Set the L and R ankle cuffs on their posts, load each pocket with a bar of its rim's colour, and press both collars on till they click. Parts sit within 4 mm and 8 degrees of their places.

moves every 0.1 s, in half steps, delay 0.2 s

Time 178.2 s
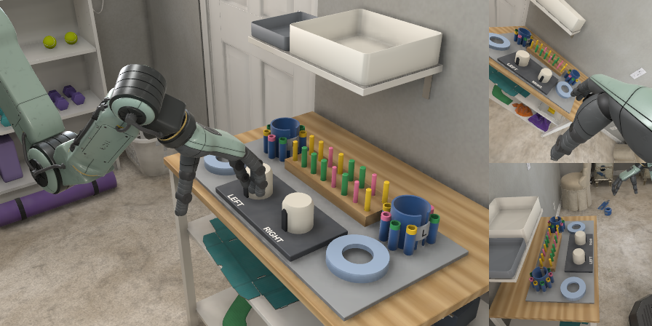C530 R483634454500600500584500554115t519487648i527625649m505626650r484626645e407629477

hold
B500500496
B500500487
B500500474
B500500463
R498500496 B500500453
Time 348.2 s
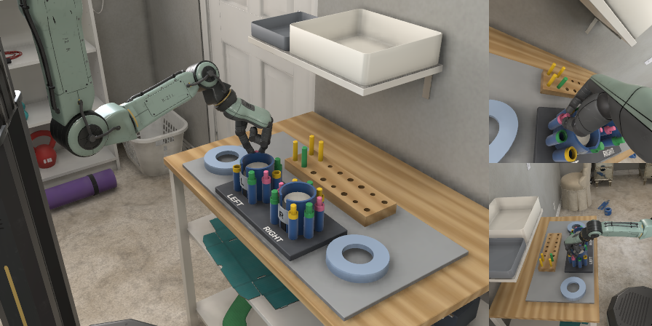C530 R501680579504600500600496502002t519541648i522570650m508554576r487551568e405631516

R579478529499462504500t500493500i499508500m500498508r500499506
R596498534499454504500i499507500m500499505r500499506
R604506538500450503500m500499508r500499506
R602508536501448501500t500499501m500500506r500499506
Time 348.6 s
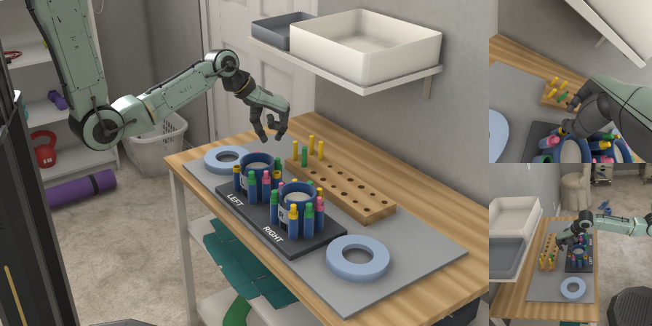C530 R514673584502600500597499524009t519536648i521577650m508553581r487550572e414631522

R579524526500460500500m500500506r500499505
R549544518500476500500t500501500i500499500m500500504r500499503
R522548509503488500500t500503499i500497499
R506538503t501507499i501494499m500500499r500500498
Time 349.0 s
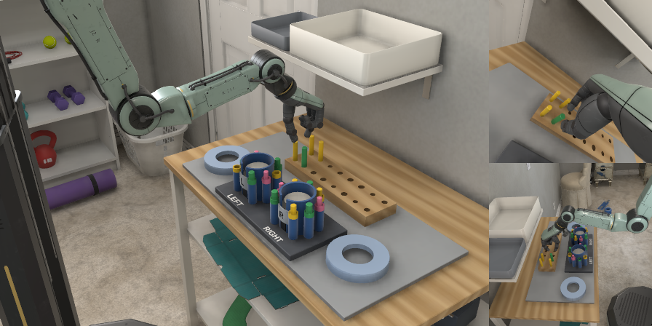C530 R534678590500600499584501555012t519534649i521579650m508552588r487549579e433627531

R497532500501500499500t500499500i499500500m499500500r499500500
R497528500t500502500i500498500m500500499r500500499
R500518500t500497501i500502501m500500501r500500501
R500506500
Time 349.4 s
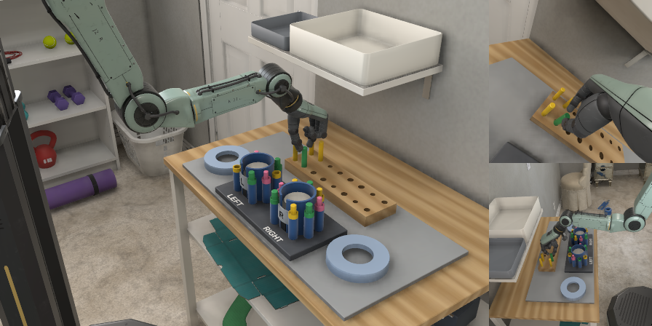C530 R536686591500600500582500558007t520537648i521576650m508552589r486548579e437626532

Ri500501500
Rt500499500
hold
hold
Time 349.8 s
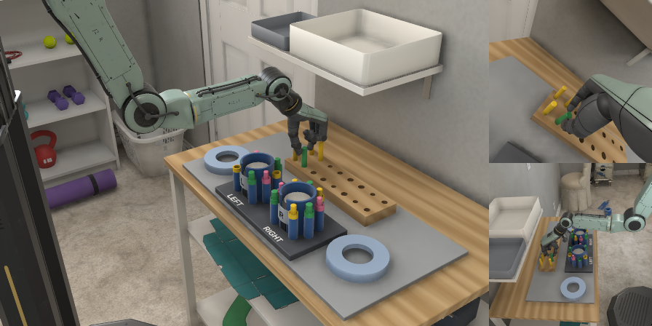C530 R536687591500600500582500557009t520536649i521577650m508552589r486549579e437626532

R500502500t500502500
Rt500505500i500497500
Rt500505500i500496500
R500500500t500505500
Rt499505500i500496500
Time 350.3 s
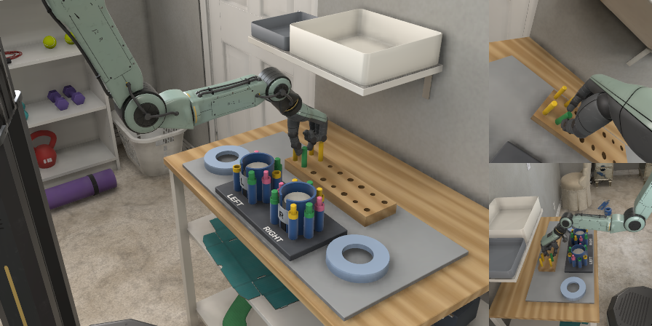C530 R536687591500600500582500557007t520537649i521576650m508552589r486549579e436626532

Rt500501500i500501500
Rt501504499i501496499m500500499r500500499
Rt501509497i501491497m500500496r500500496
R500496500t501512496i502487496
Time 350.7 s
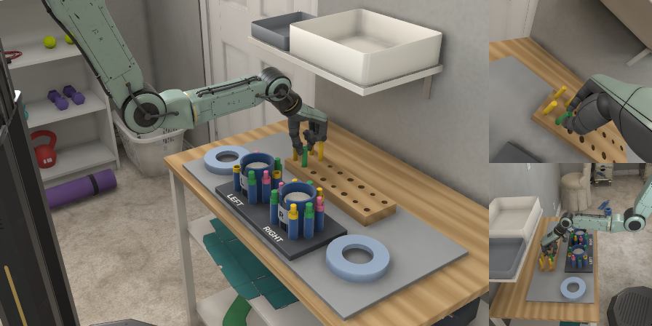C530 R536687591500600500582500557002t519541649i521573650m508552589r486549579e436626532

R500486500m500500496r500500496
R500462500t501512496m500500496r500500497
R497440497i502488496m500500496r500500497
R478434491m500500496r500501497
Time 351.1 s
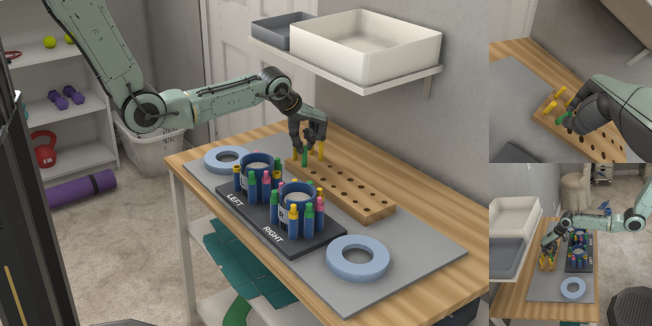C530 R536686591500600500582500557001t520542648i521572650m508552585r486549575e436626532

R457438485500498500500m500500496r500501497
R435440479499496501500
R419440473499494501500m500500497r500501497
R411442470499494501500
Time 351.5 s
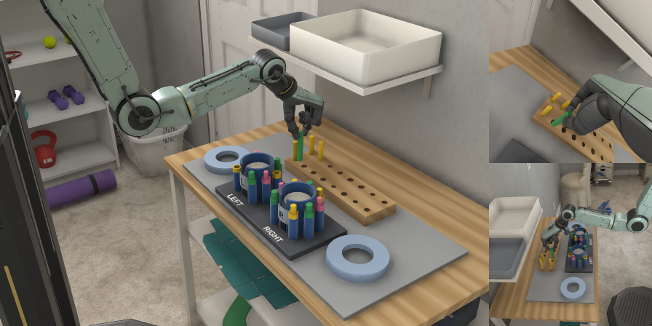C530 R531673589501600500582499558001t520543648i521572650m508553580r486549571e432627530

R407446469499494501500m500501497r500501498
R404460466500494503500
R405476468500494503500
R424492474500494503500
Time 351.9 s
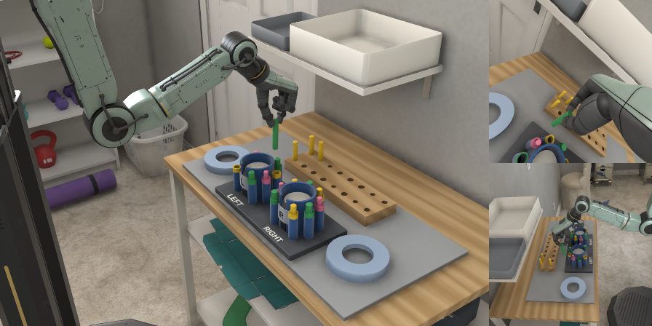C530 R512660583501600500579499561001t520543648i521572650m508553577r486551569e418630523

R448504483
R476506491499498501500
hold
hold
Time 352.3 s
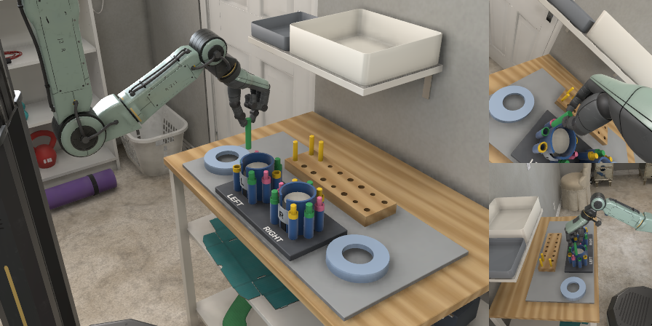C530 R495657577501600500577499564001t520543648i521572650m508554576r486551568e404631516

hold
hold
R490518493503500497500
R484534488504500496500
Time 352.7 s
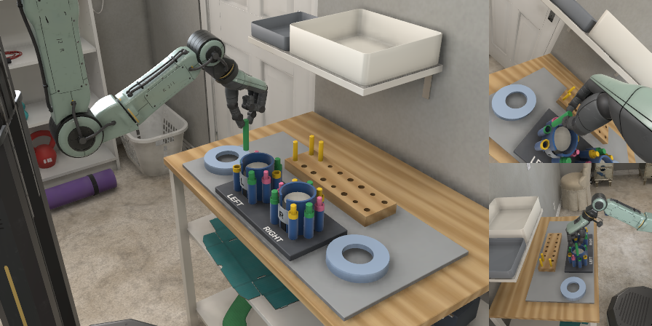C530 R494658577500600500577500564001t520543648i521572650m508554576r486551568e404631516

R488534489
R496528496500500497500
R499532499
R500540500
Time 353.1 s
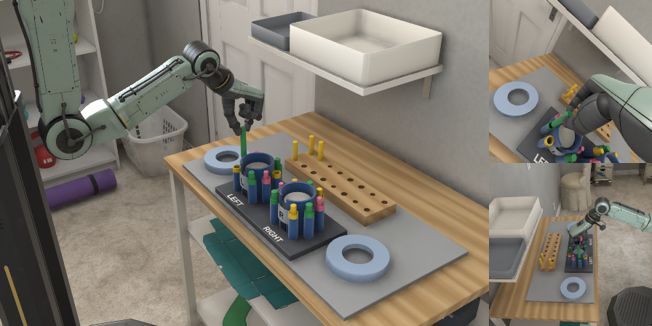C530 R492663575502600501576497564001t520543648i521572650m508554576r486551568e398630513

R500552500
R500562500
R500558500
R500546500
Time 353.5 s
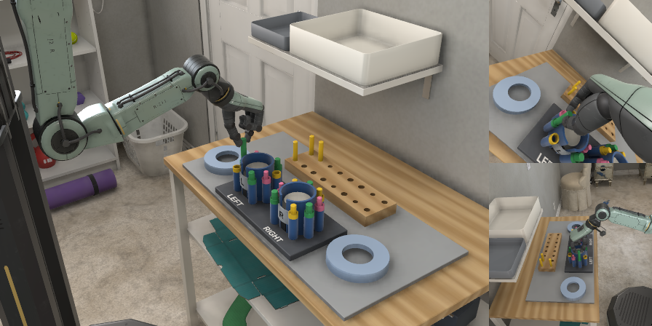C530 R492673575503600501576497564001t520543648i521572650m508554576r486551568e396630512

R499524499501500499500
hold
hold
hold
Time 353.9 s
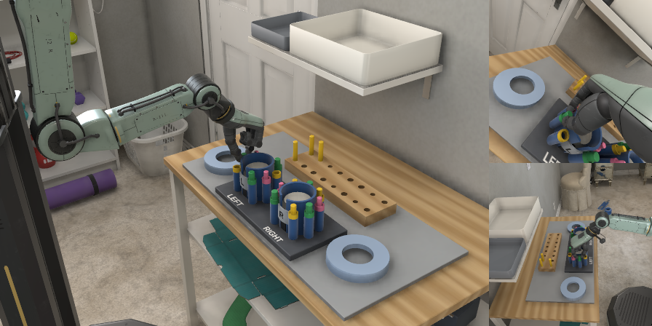C530 R492683575503600501576497564001t520543648i521572650m508554576r486551568e395630511

R501502501t501509498i501491498r500501499
Rt500503499i500497499r500501500
Rt500499500i500501500r500499500
R500500500r500499501
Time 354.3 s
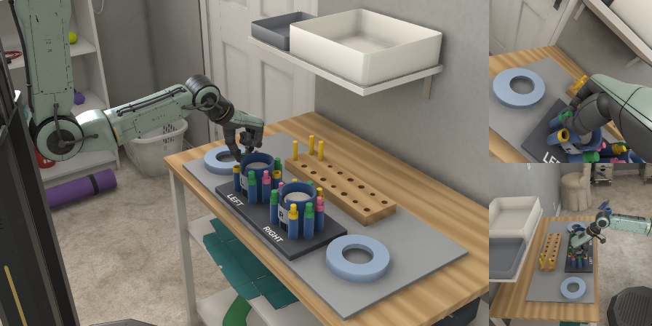C530 R492683575503600502576496564001t520543648i521572650m508554576r486551568e395630511

R500482500t500499500i500501500
R504462501t500501500i500499500
R523454510t500499500i500501500
R548456522500504503500t500495500i499504500m500499503r500499503
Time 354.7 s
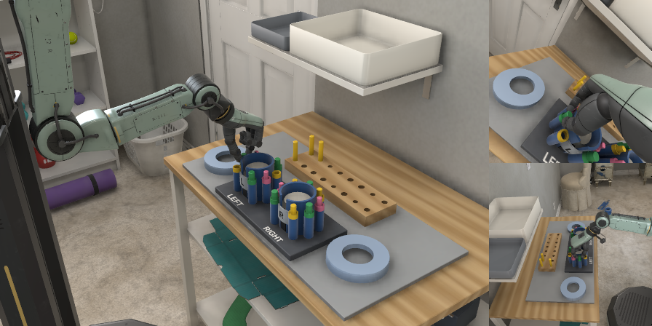C530 R492681575503600501576497564004t520541649i521574650m508554576r486551568e395630511

R577474532500506503500t500494500m500500505r500499506
R598496541499506501500m500497507r500499507
R604504546499508501500m500499508r500499507
R604502546499510501500t500499500m500500505r500499505
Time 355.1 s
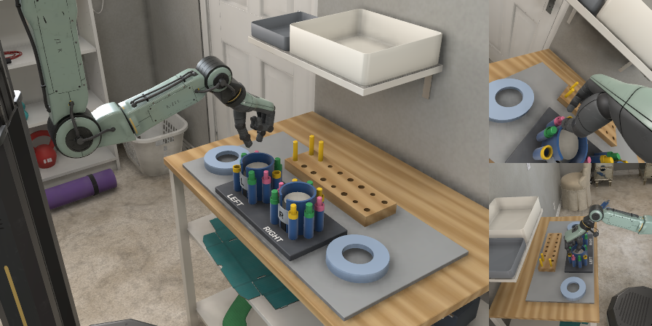C530 R502673580502600502578497563008t519537649i521577650m508553578r486550571e406631517

R603502545500508500500m499501505
R603504545500508500500r500500502
R604506543500508500500
R600510542500508500500m500501502
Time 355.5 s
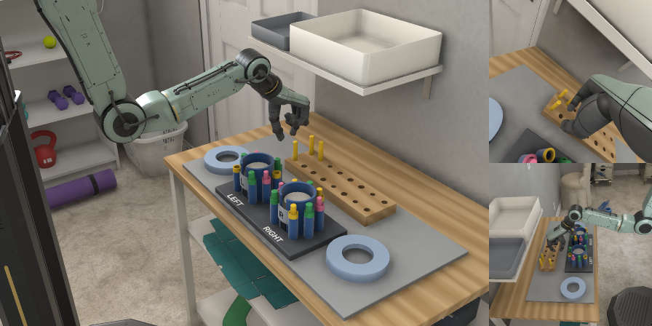C530 R526674590500600500582499558011t519535649i520578650m508552586r486548579e428628529

R574528532
R542544519500504497500t500501500i500498500
R516546506t500502500
R501536501t501507499i501494499m500500498r500500498
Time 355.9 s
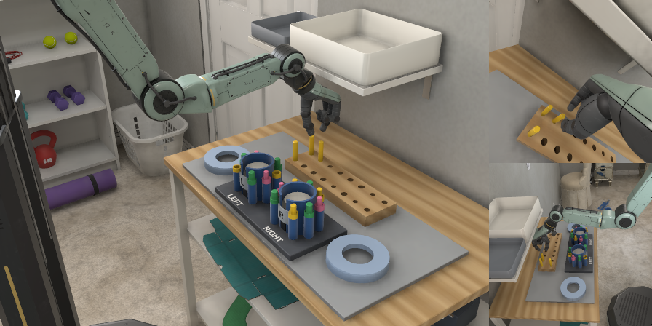C530 R546677598499600500584501554011t519535649i520578650m508553589r486549580e447620539

R499530499t500501500i500499500m500500501r500499500
R499526499
R500514500r500500501
hold
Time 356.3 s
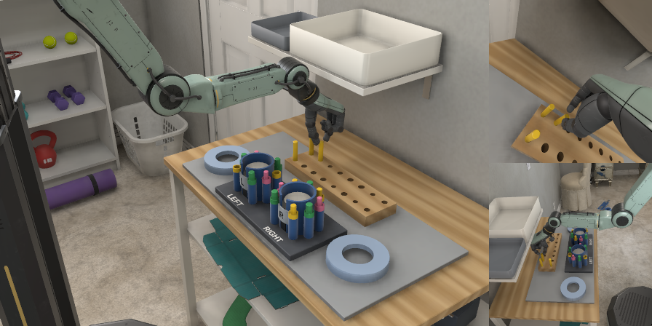C530 R548685599500600500585501553005t520539648i521574650m508553588r486548579e450619540

hold
R499500499
hold
hold
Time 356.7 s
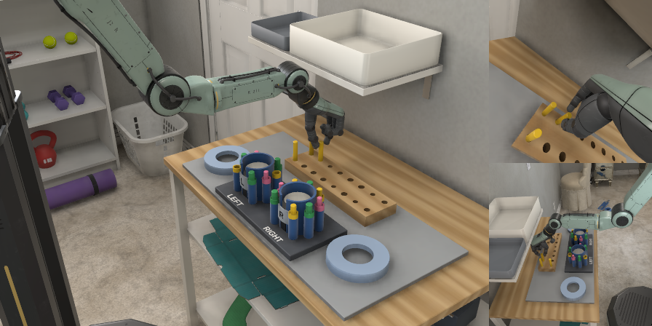C530 R548687599500600500585500553008t520537649i521576650m508553590r486548580e450619540

R500502500t500502500i500498500
Rt500505500i501495500
hold
Rt500504500i501495500
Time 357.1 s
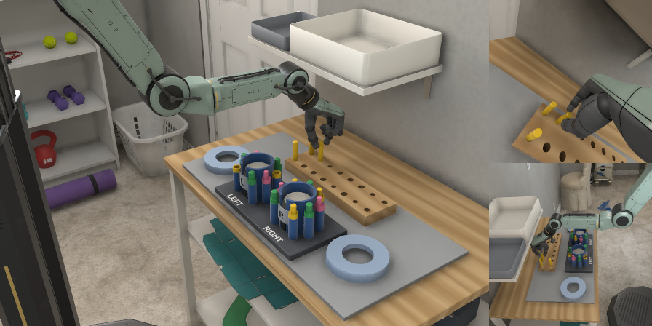C530 R548688599500600500585500553008t520537649i521576650m508553590r486548580e449619540

Rt500502500i500495500
Rt500503499i500496499m500500499r500500499
Rt501509497i501492497m500500496r500500497
Rt501513496i502489496r500500496
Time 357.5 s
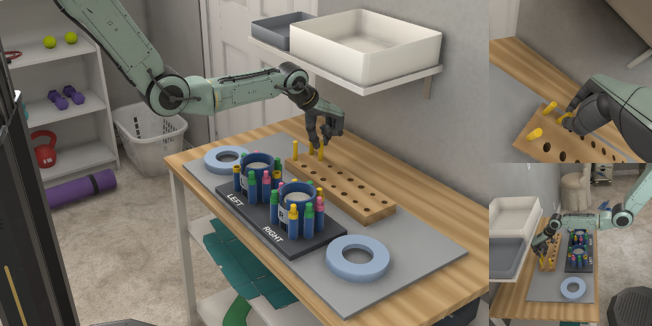C530 R548688599500600500585500553002t520541649i522571651m508553590r486548580e449619540

R500494500i502489496m500500496
R499484499t501513496i502488496m500500496r500500497
R499462499m500500496r500500497
R497444494500498500500m500500496r500500497
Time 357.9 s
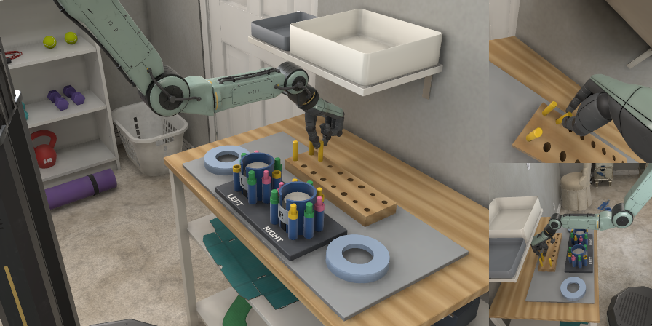C530 R548687599500600500585500553000t520542648i522570650m508553586r486548576e449619540

R479444473500490500500m500500496r500501497
R458454448500480503500r500501497
R443450432500474503500m500500497r500501497
R435442422500472500500m500500497r500501497
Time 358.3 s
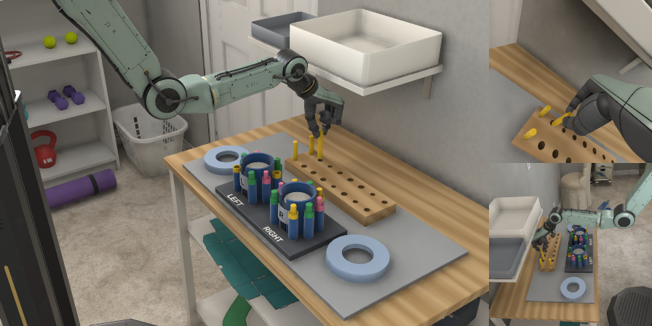C530 R546677597501600500583500555000t519542648i522570650m508553581r486549572e446621537

R432440420500470500500
R430442420500468503500m500501498r500501498
R428456416499464504500
R428472416497464503500
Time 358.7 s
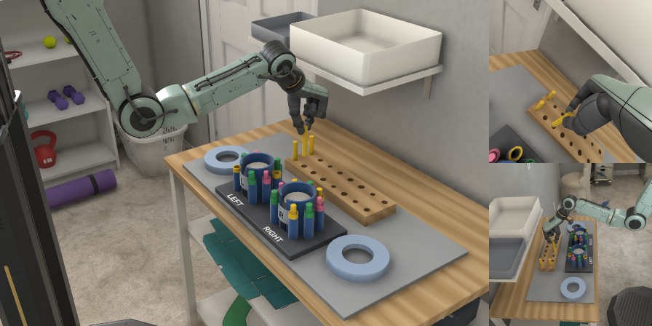C530 R533665580501600501570499571000t519542648i522570650m508553577r486550569e435627527

R442486433499470501500
R461498454500478503500
R481502477
hold
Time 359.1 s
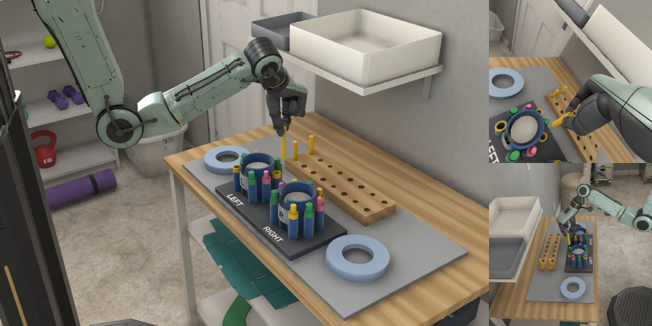C530 R518658564502600501550499586001t519542648i522570650m508554576r486551568e426629521

hold
R500500500499500501500
hold
hold
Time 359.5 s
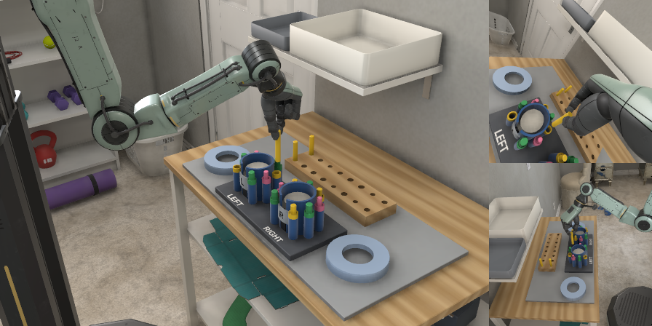C530 R515658561500600501546499589001t519542648i522570650m508554576r486551568e425629520

hold
R497518492501500499500
R491534483503500497500
R491534486503500497500
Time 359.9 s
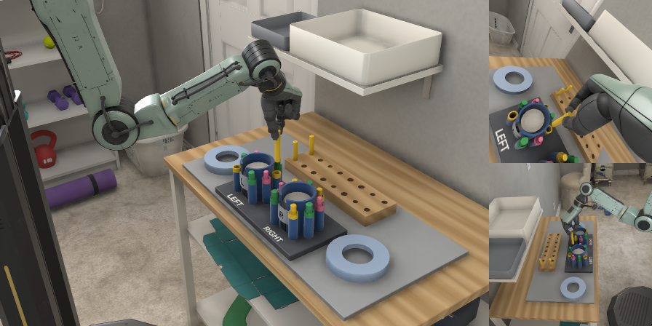C530 R515658561500600500546500589001t519542648i522570650m508554576r486551568e425629520

R496528496
R500530500
R501540501
R501552501
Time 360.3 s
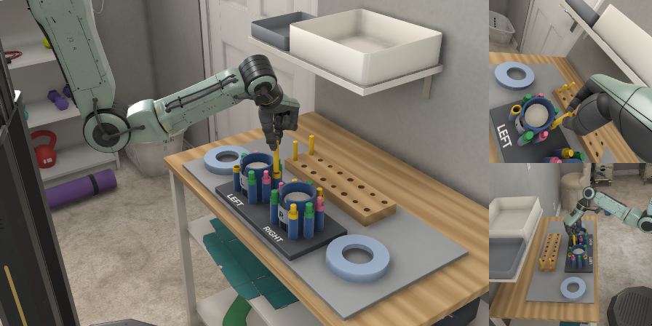C530 R514665558502600502546497589001t519542648i522570650m508554576r486551568e421630519

R497562500
R497558500
R500544500
R500524500
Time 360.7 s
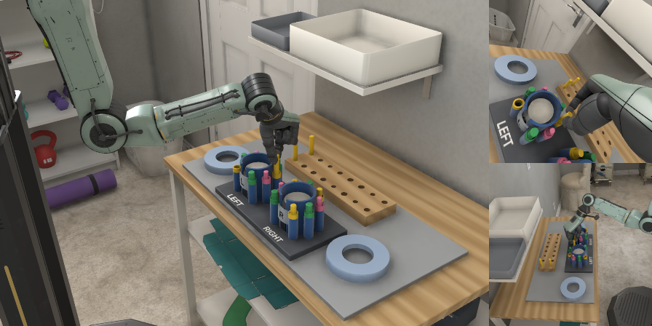C530 R514676559501600502546498589001t519542648i522570650m508554576r486551568e419630519

hold
hold
R500500500t502509497i501491497r500501500
R500502500t501503499i501497499
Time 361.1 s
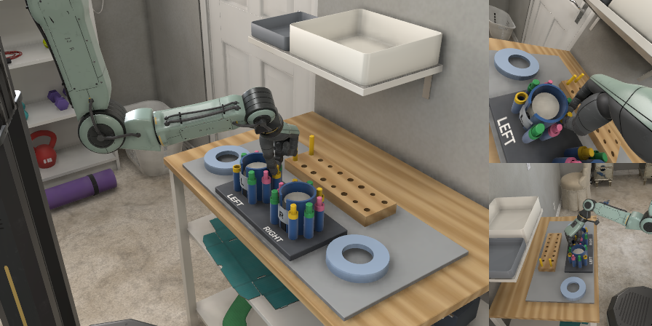C530 R514683559502600502546498589001t519542648i522570650m508554576r486551568e418630519

Rt500499500i500501500r500499500
R500498500r500499500
R500482500t500499500i500501500
R503464503i500499500
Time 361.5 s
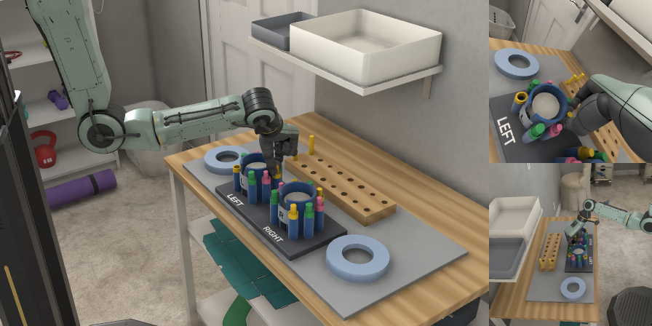C530 R514683559502600502546498589002t519541648i522571650m508554576r486551568e418630519

R508454518500512500500t500498500i500502500
R513454539501528501500t500495500i499506500m500499503r500499503
R521474557500540503500t500495500m500499504r500499506
R526496567499546501500m500499509r500500508
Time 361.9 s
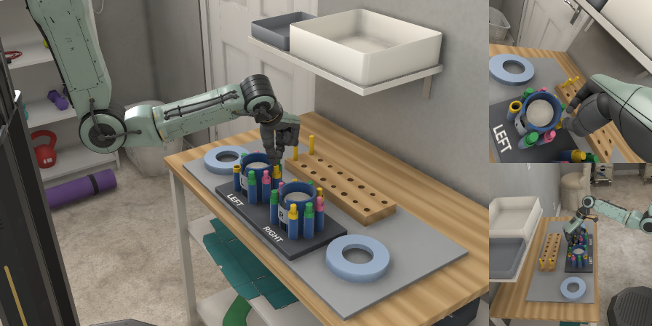C530 R515675561502600502552498585004t519539648i522572650m508554576r486550568e418630519

R527504571500548500500m500500506r500499507
R524504568500548500500m500501505r500499506
R523504567500548500500m500500503
R523504567500546500500m500500503
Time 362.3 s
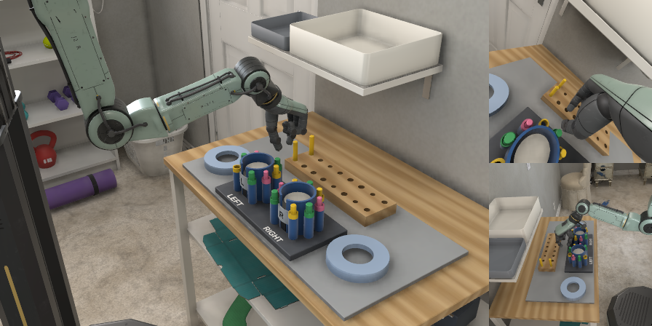C530 R521673576500600501578499562010t519535648i521577650m508553584r486549577e420630522

R524504568500546500500r500500501
R526504570500548500500m500500502
R524510565500546500500
R519530550501536499500m500500502
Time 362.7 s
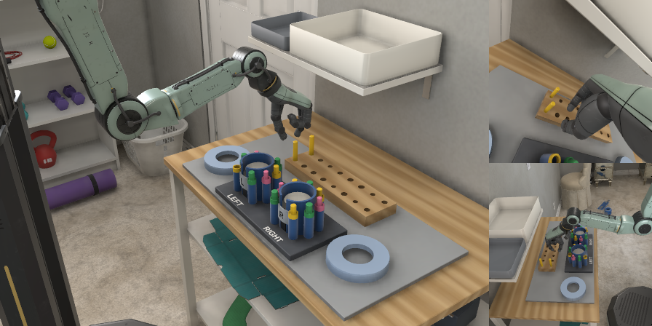C530 R526674591500600500595500530011t519535648i521577650m508553587r486548579e426629529

R513546533501524499500t500501501i500498500
R505544515t500502500i500497499
R500532503500502500500t501507498i501492498m500499498r500500498
R499526499t500502500i500498500m500499500r500499500
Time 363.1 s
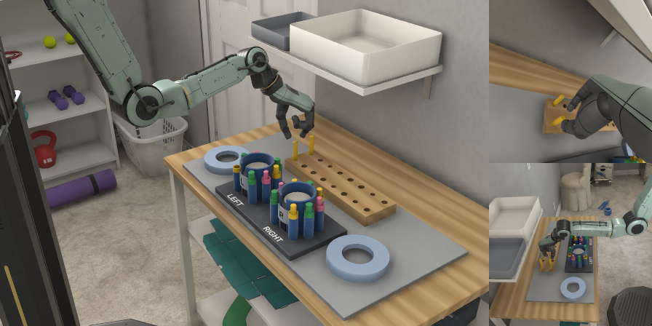C530 R530682601500600500600500507010t519535649i521577650m508553590r486549580e433625539

R499522499t500499501i500502501r500500501
R500514500i499504501r500500501
hold
hold
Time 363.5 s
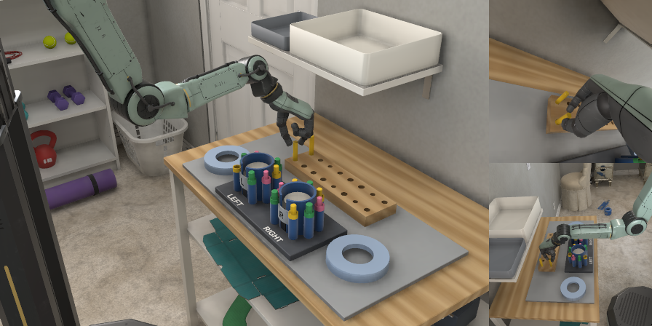C530 R530687601500600500600500507006t519537649i521574650m508552589r486548580e434625539

Rt500502500
R500500497t500506499i500497500
R500502497t500507499i500495500
Rt500506500i501495500
Rt500501500i501495500
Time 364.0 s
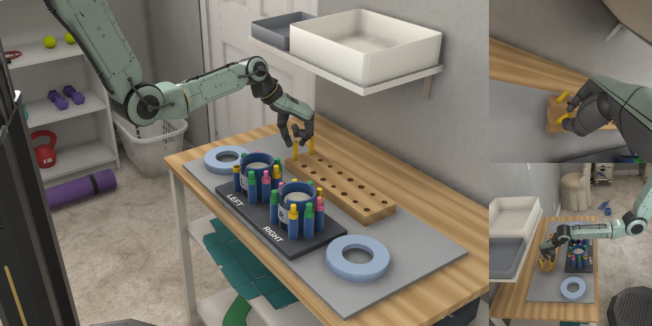C530 R530687600500600500600500507004t519540649i521574650m508552590r486548580e434625539

Rt501503499i501496499m500500499
Rt501508497i501492497m500500497r500500497
Rt502513496i502489496m500499496r500500496
Rm500500496
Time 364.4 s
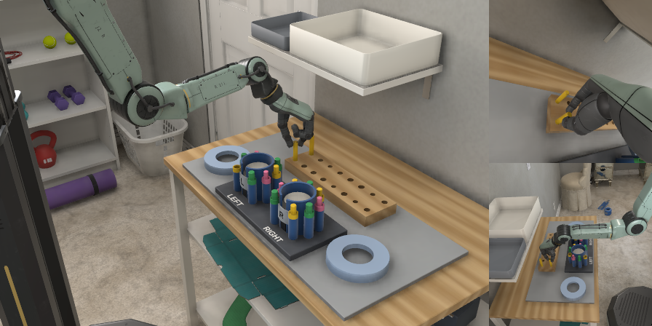C530 R530687600500600500600500507001t519541649i522571650m508552589r486548580e434625539

R500494500t502512496i502489496m500500496r500500497
R500484500m500500496r500500497
R500462500m500500496r500500497
R497442497500502500500m500500496r500501497
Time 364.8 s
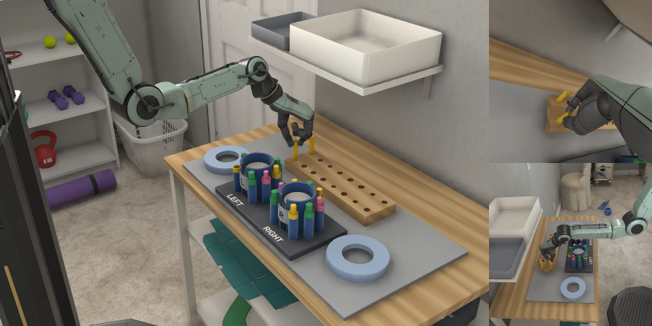C530 R530687600500600500600500507000t520543648i522571650m508552584r486548575e434625539

R485434481500516500500m500500496r500501497
R470434462500532500500
R459432444500544500500m500501497r500501497
R453430430499554501500
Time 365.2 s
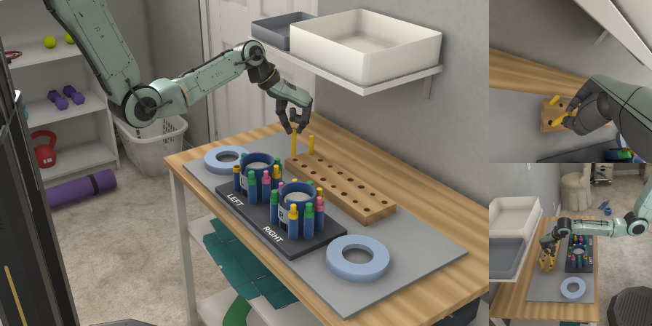C530 R528674598500600501600500498000t520543648i522571650m508552579r486549571e432626538

R451438426499560501500
R454452429499560501500m500501499r500502498
R462472441497550503500
R471490455497538503500
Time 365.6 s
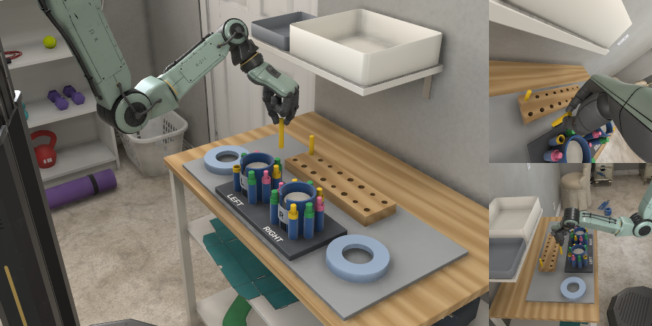C530 R517660583501600502591500458000t520543648i522571650m508553576r486550569e427628535

R485500475497522503500
hold
R500500500
hold
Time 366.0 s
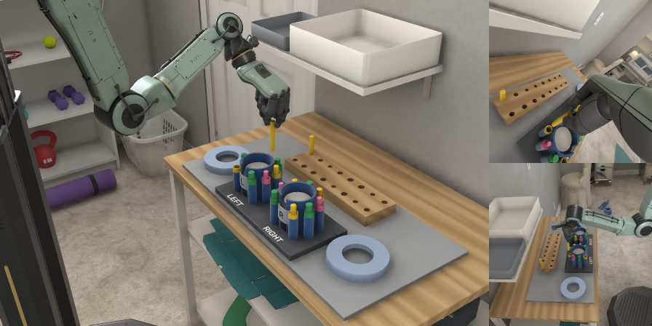C530 R512658574500600501579500438000t520543648i522571650m508554576r486552567e425628534

hold
R490518505498500496500
R482534508498500493500
R486534506
